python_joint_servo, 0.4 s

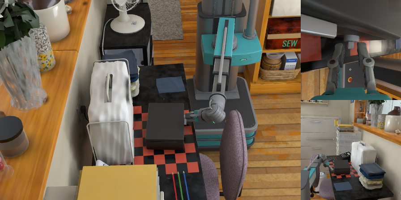R joints 11 106 130 -49 -112 -131, 653 -260 34, -51 -61 -60, -73 -7 68, 18. Torso joints 402. Camera 2024 -366 1431, -73 -4 -68, -1 100 -5
arm.servo_j([0.197, 0.106, 0.130, -0.859, -1.959, -2.281])
arm.gripper.move(0.018)
torso.move(0.402)

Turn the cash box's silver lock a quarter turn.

arm.gripper.move(0.007)
